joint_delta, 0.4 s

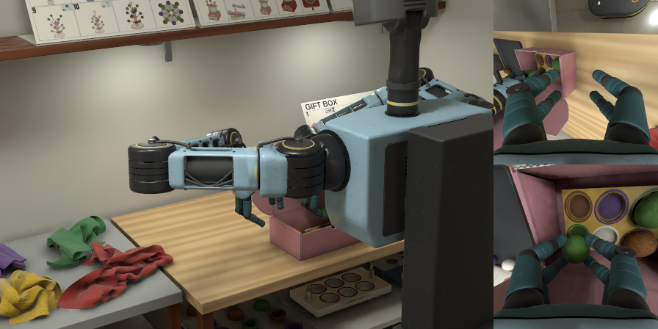R joints 97 22 -117 91 -93 80 158, 487 -135 73, 5 -28 -96, 0 96 -28, 22, tips 19 -19 130, 19 19 130, -19 19 130, -19 -19 130. L joints 93 60 -101 120 -76 57 144, 408 102 154, 0 -50 -87, 0 87 -50, 46, tips 18 31 131, 19 -31 131, -19 -31 131, -19 30 131. Torso joints 737. Base. Camera -972 952 827, 82 -47 -32, -51 -86 -3

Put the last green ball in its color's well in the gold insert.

R463499479481468465500501t500499500i500501500m500501500r500499500 L500500500501500500500501t500500500i500500500m500499500r500500500 B500500500
